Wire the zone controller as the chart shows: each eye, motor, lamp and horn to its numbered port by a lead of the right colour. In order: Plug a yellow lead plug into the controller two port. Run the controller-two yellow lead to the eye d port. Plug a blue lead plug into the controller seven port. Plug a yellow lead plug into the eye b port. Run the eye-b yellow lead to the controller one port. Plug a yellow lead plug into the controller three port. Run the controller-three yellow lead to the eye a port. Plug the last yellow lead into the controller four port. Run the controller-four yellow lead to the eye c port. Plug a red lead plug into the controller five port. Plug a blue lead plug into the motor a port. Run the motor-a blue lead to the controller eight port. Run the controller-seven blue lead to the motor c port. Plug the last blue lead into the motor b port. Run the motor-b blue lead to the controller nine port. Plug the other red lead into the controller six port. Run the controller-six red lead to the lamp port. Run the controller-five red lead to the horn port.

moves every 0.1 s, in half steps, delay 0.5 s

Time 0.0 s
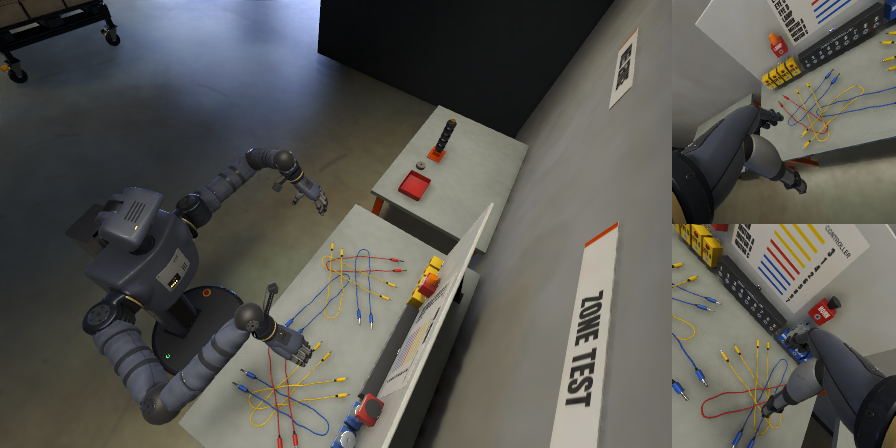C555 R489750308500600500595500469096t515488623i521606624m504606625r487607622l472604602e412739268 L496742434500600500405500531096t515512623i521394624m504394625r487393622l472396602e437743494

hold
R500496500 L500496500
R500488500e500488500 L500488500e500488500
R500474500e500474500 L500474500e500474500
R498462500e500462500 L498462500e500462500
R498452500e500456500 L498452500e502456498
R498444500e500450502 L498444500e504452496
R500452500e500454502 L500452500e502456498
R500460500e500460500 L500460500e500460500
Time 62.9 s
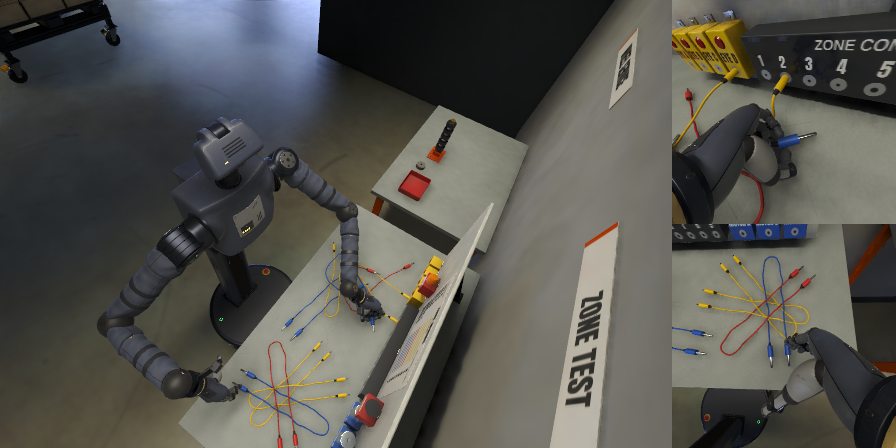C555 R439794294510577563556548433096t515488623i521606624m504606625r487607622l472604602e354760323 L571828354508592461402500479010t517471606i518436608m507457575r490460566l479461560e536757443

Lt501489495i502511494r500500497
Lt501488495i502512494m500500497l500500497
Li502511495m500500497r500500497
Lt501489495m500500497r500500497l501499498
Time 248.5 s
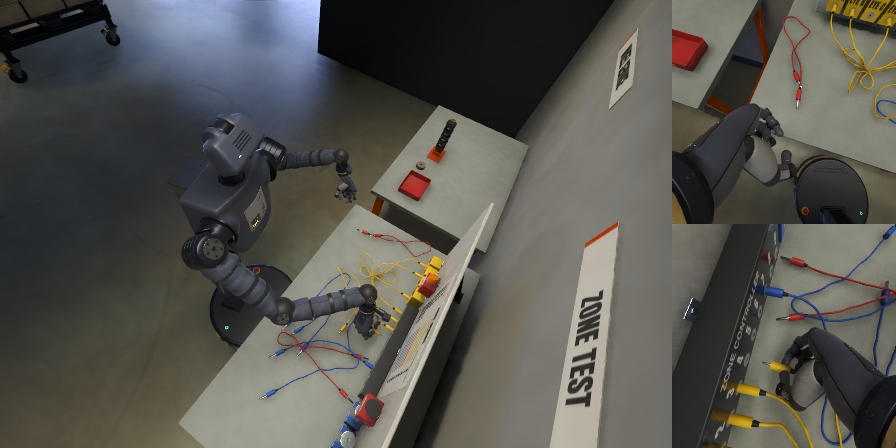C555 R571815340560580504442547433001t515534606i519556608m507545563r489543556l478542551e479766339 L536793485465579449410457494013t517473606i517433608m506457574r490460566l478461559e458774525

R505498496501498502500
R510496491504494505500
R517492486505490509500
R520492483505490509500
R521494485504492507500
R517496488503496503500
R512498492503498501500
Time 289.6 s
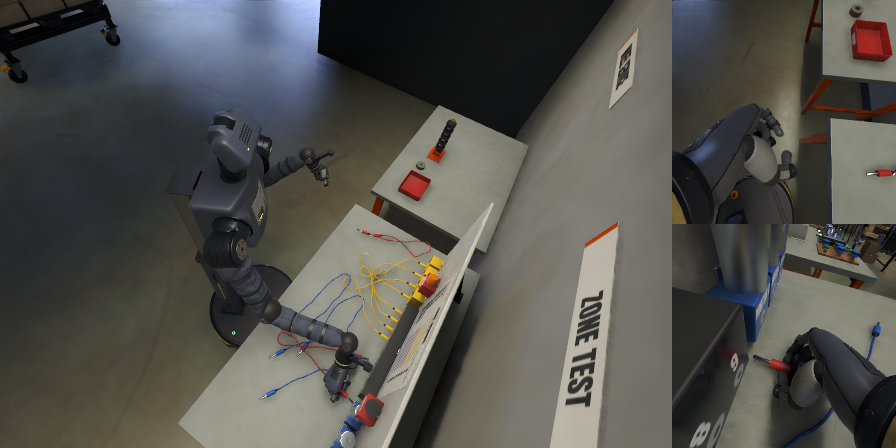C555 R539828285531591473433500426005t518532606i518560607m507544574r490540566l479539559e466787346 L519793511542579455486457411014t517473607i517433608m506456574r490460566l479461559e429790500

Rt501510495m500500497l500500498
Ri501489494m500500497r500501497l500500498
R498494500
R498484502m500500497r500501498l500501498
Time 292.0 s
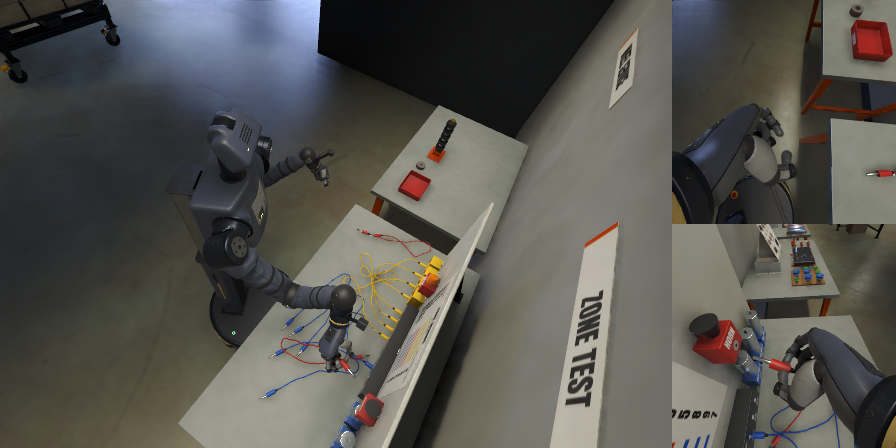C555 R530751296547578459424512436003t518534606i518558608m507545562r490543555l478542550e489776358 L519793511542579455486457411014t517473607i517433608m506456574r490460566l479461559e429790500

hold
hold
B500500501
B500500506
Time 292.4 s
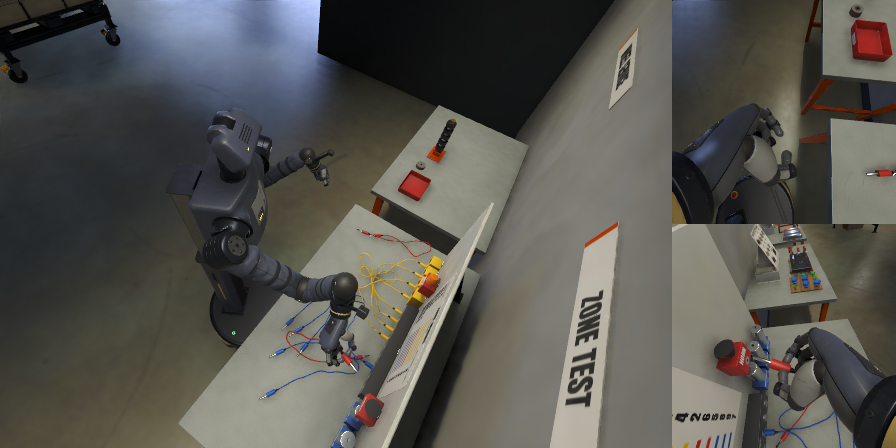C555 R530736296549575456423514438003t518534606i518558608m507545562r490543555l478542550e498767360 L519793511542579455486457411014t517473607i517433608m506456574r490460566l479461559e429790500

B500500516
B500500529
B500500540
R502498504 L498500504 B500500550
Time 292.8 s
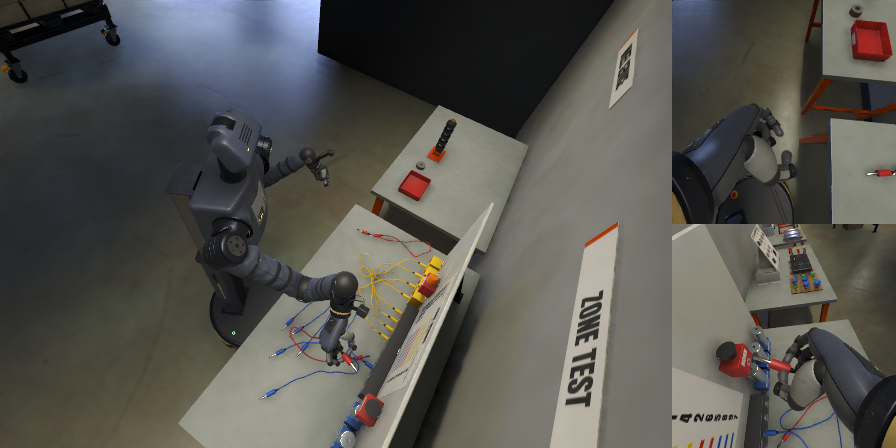C555 R530735296550574455423514438003t518534606i518558608m507545562r490543555l478542550e498767360 L519793511542579455486457411014t517473607i517433608m506456574r490460566l479461559e429790500

B500500558
B500500566
R500500502 L498500500 B500500572
B500500577
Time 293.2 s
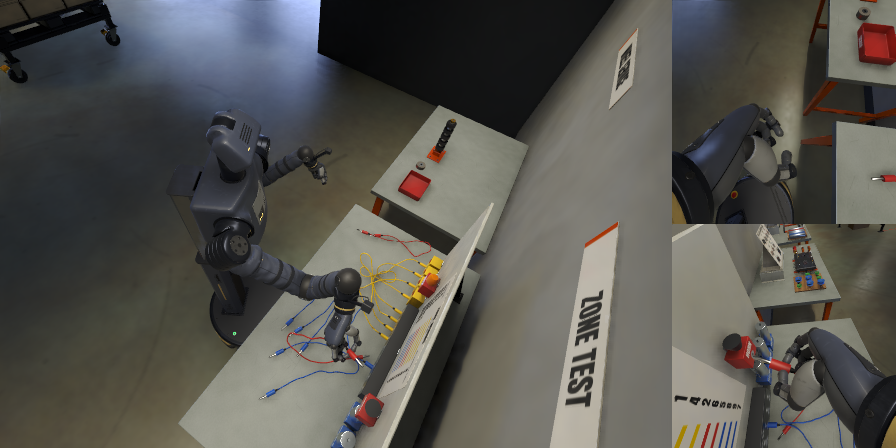C555 R535736300552574458426514435003t518534606i518558608m507545562r490543555l478542550e501767363 L515793515544579457490457410014t517473607i517433608m506456574r490460566l479461559e425790500

B500500579
B500500580
B500500579
B500500577
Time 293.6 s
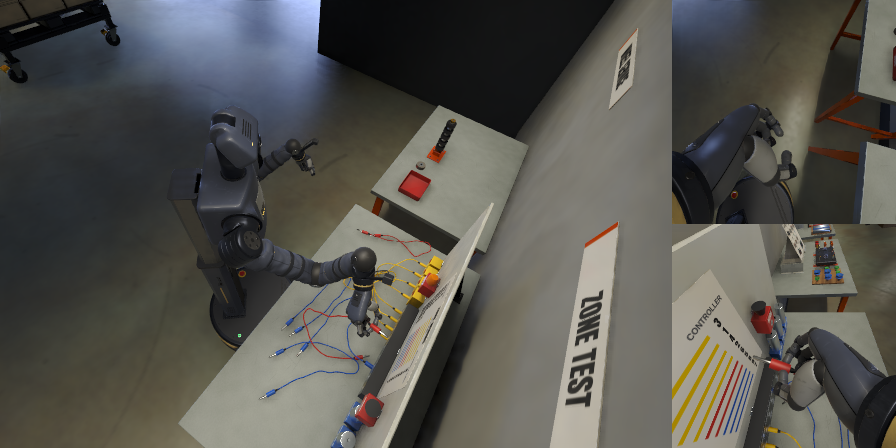C555 R554735321558574467437514423003t518534606i518558608m507545562r490543555l478542550e510767377 L498793529550579465505457410014t517473607i517433608m506456574r490460566l479461559e412790500

B500500572
L500500500 B500500566
B500500558
B500500549
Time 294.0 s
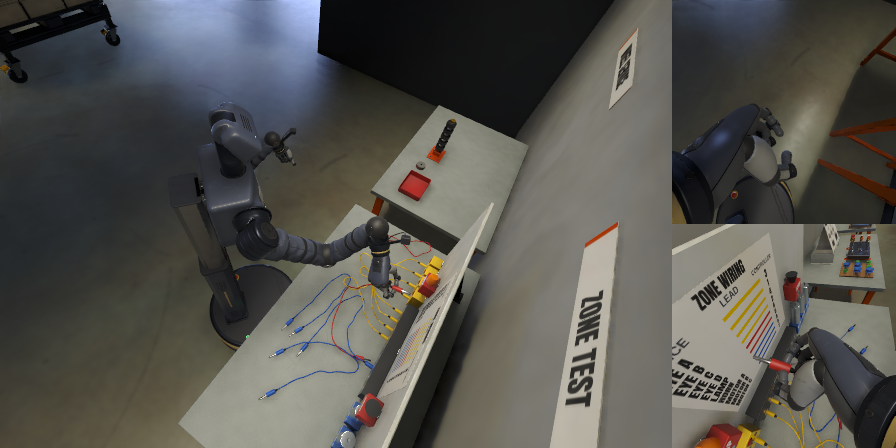C555 R574735355564574481457514411003t518534606i518558608m507545562r490543555l478542550e518767399 L471793544557579477526457414014t517473607i517433608m506456574r490460566l479461559e395790495

R500500497 B500500538
B500500527
L503500500 B500500516
R501500496 L504500498
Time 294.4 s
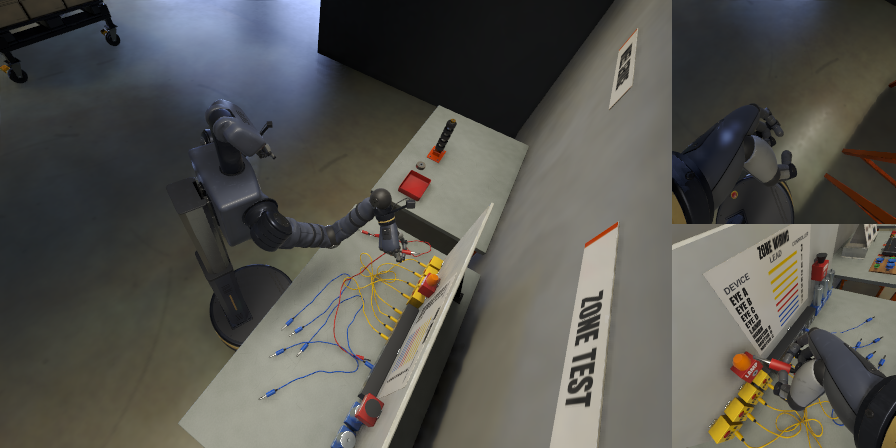C555 R585735389567574495477514404003t518534606i518558608m507545562r490543555l478542550e520767420 L444793551561579490544457421014t517473607i517433608m506456574r490460566l479461559e380790487

hold
hold
hold
hold
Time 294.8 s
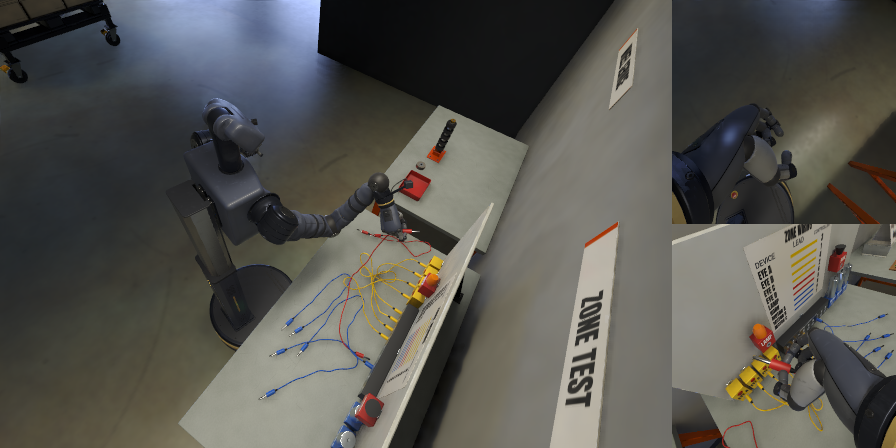C555 R588735408567574503489514402003t518534606i518558608m507545562r490543555l478542550e520767431 L428793553561579498553457427014t517473607i517433608m506456574r490460566l479461559e372790482

hold
R494510492501502501500t501510496i503489493e489502509
R488522481506504503500e482510505
R477542469509510502500e480526487
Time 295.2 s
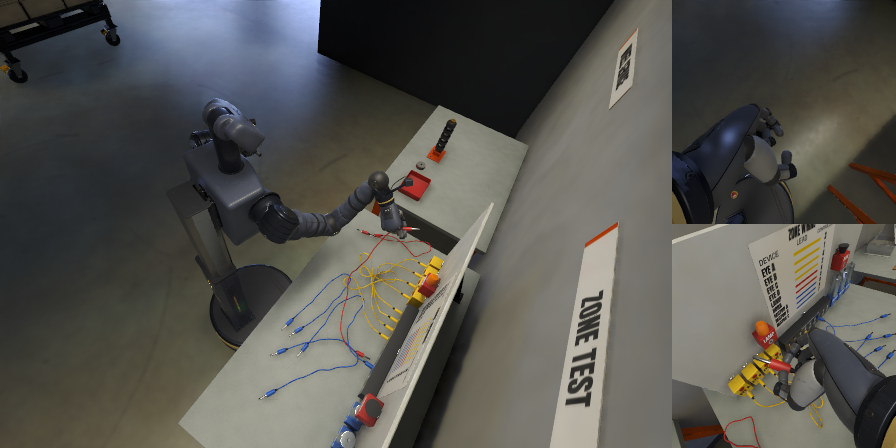C555 R588735410567574504490514402003t518534606i518558608m507545562r490543555l478542550e520767432 L427793553561579498554457427014t517473607i517433608m506456574r490460566l479461559e372790481

R468556455513514504500e472536477
R459574441516516506500e461542478
R454582431519518506500e452544475
R453586430519520506500e450546468
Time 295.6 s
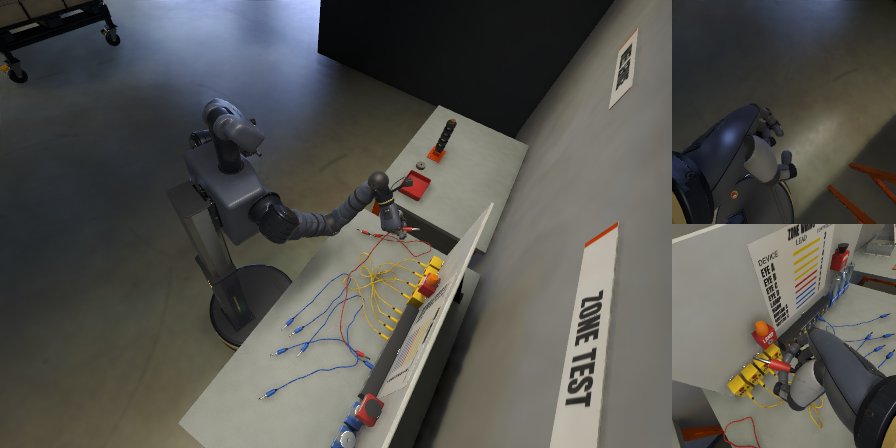C555 R587736409567575504489515402003t518534606i519558608m507545562r490543555l478542550e519767433 L427793553561579498554457427014t517473607i517433608m506456574r490460566l479461559e372790481

R455584427517520505500e451544458
R460584425514518505500t503511494e452546448
R462580423513514504500e452544437
R465578420510514504500e451542426
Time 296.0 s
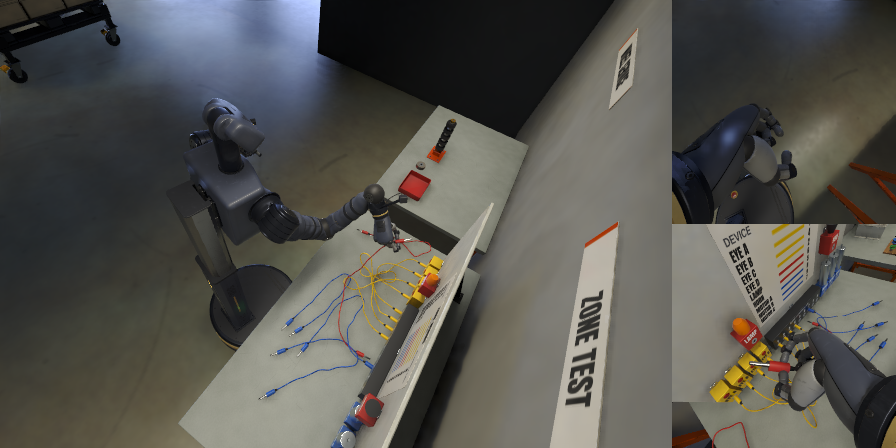C555 R581748400565576505480523405003t516533607i523558607m507545562r490543555l478542550e513774430 L427793553561579498554457427014t517473607i517433608m506456574r490460566l479461559e372790481

R468576419510514504500e450536425
R468574419510512504500t504511494i497489493e447528430
R468574419509512502500e443522438
R469576418509512502500e442518442
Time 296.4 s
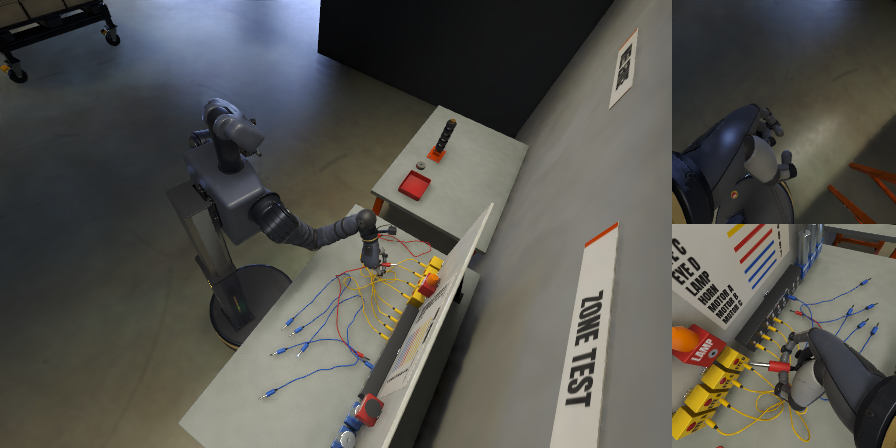C555 R572766385563577506467534412003t516534607i523558607m507545562r490543555l478542550e502784421 L427793553561579498554457427014t517473607i517433608m506456574r490460566l479461559e372790481

R469576421509512502500t502510495i502490494e447512449
R472574421509512502500e454506458
R475572423507512504500e457504450
R488566433506510503500e469502453
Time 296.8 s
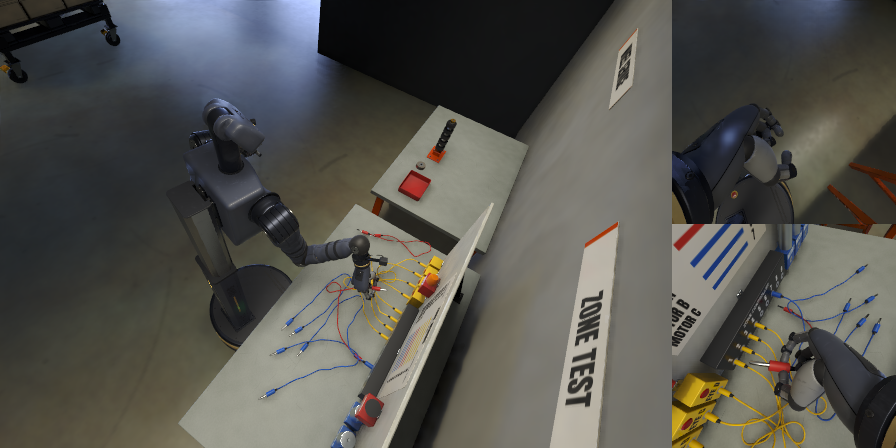C555 R564783368562578506458540419003t517534606i522558607m507545562r490543555l478542550e491791406 L427793553561579498554457427014t517473607i517433608m506456574r490460566l479461559e372790481

R503558440504508501500
R520550454
R531540466
R531526474
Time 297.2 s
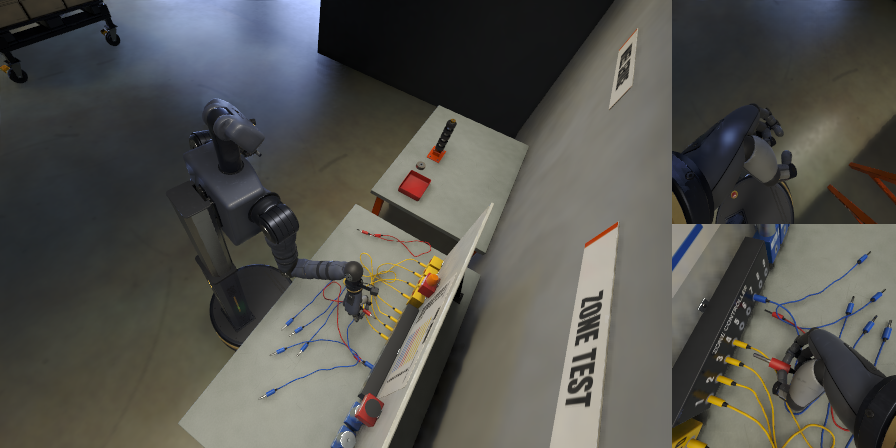C555 R558799350561579506450544426003t519533606i518558607m507545562r490543555l478542550e480794395 L427793553561579498554457427014t517473607i517433608m506456574r490460566l479461559e372790481

R526516483
R518508489
R510504495
hold
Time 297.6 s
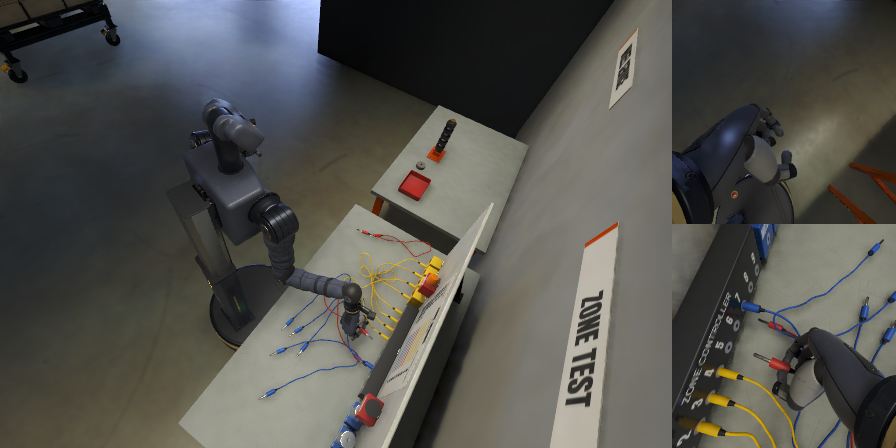C555 R558812337561579506446547430003t519534606i518558607m507545562r490543555l478542550e477794387 L427793553561579498554457427014t517473607i517433608m506456574r490460566l479461559e372790481

R500498500
hold
hold
R501498496503494500500
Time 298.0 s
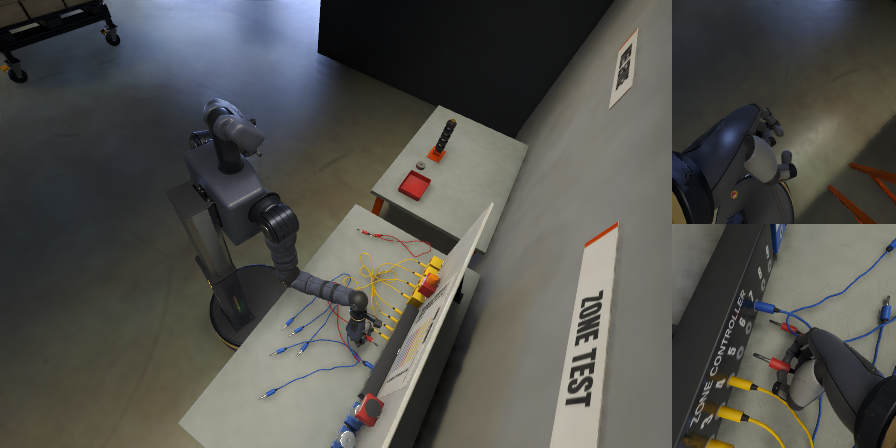C555 R564817333561579506446546430003t519534606i518558607m507545562r490543555l478542550e481794385 L427793553561579498554457427014t517473607i517433608m506456574r490460566l479461559e372790481

R504496493504488501500
R506492487503482503500
R508492485503480503500e503494464
R509494487503486503500
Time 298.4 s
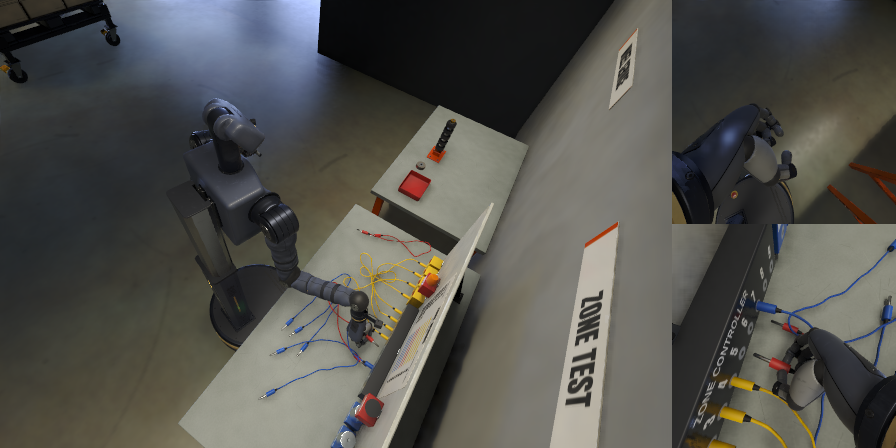C555 R564817333561579505446546430003t519534606i518558607m507545562r490543555l478542550e482794385 L427793553561579498554457427014t517473607i517433608m506456574r490460566l479461559e372790481

R509496490501492501500
R510498492t500510495i502489494
R508500497
hold
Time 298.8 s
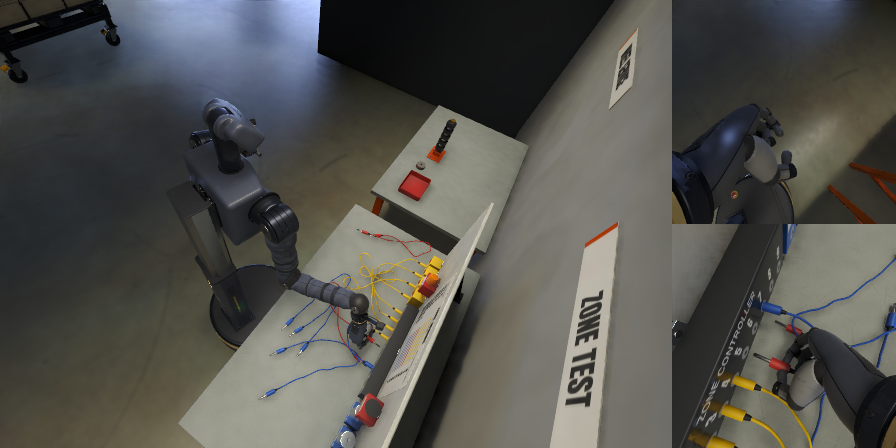C555 R565816332559580512451547427003t519534606i518558607m507545562r490543555l478542550e482793382 L427793553561579498554457427014t517473607i517433608m506456574r490460566l479461559e372790481

hold
hold
hold
hold
